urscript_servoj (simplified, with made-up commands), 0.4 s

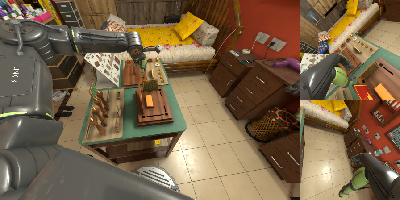R joints 101 73 -66 124 -102 101 -119, 409 -322 1118, 0 0 -100, 96 -26 0, 96, tips 15 -12 123, 21 106 124, 4 106 125, -13 107 122, -28 104 102. L joints 113 41 -117 94 72 -63 73, 589 226 986, -1 -1 -100, -97 -24 2, 22, tips 15 -28 124, 23 -65 125, 6 -65 125, -10 -40 67, -21 -39 60. Torso joints 390. Base. Head 18 50. Camera 96 22 1354, 61 20 -77, 31 -95 0
right: servoj([1.7684, 1.2688, -1.1513, 2.1604, -1.7737, 1.7651, -2.0771])
right: rq_move(0)
right: set_thumb([0.015, -0.012, 0.123])
right: set_index([0.021, 0.106, 0.124])
right: set_middle([0.004, 0.106, 0.125])
right: set_ring([-0.013, 0.107, 0.122])
right: set_little([-0.028, 0.104, 0.102])
left: servoj([1.9747, 0.7230, -2.0423, 1.6388, 1.2510, -1.0960, 1.2763])
left: rq_move(196)
left: set_thumb([0.015, -0.028, 0.124])
left: set_index([0.023, -0.065, 0.125])
left: set_middle([0.006, -0.065, 0.125])
left: set_ring([-0.010, -0.040, 0.067])
left: set_little([-0.021, -0.039, 0.060])
set_torso([0.390])
set_base([0.000, 0.000, 0.0000])
set_head([0.3144, 0.8742])

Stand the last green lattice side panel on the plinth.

right: servoj([1.7692, 1.2670, -1.1511, 2.1574, -1.7739, 1.7664, -2.0787])
left: servoj([1.9926, 1.0218, -2.0486, 1.7132, 1.3772, -0.9090, 0.7144])
left: rq_move(197)
left: set_thumb([0.015, -0.027, 0.125])
left: set_index([0.024, -0.065, 0.126])
left: set_middle([0.005, -0.065, 0.125])
left: set_ring([-0.011, -0.040, 0.066])
set_base([0.000, 0.000, -0.0001])
